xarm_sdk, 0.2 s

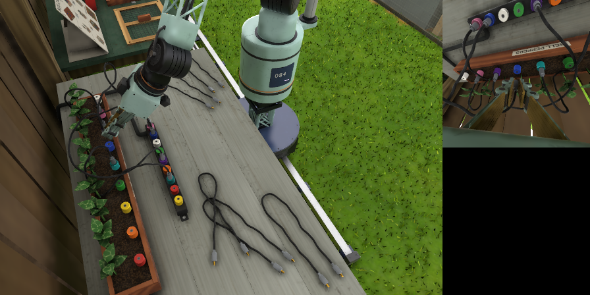R 410 -817 182, -24 -60 -77, 93 -37 0, 13. Camera 1154 -759 930, -57 24 -79, 40 92 0
arm.set_servo_cartesian([410.1, -817.4, 182.4, 179.6, 40.0, 67.8])
arm.set_gripper_position(64)

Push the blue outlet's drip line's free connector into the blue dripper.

arm.set_servo_cartesian([410.0, -820.0, 174.1, 180.3, 40.3, 68.6])
arm.set_gripper_position(0)
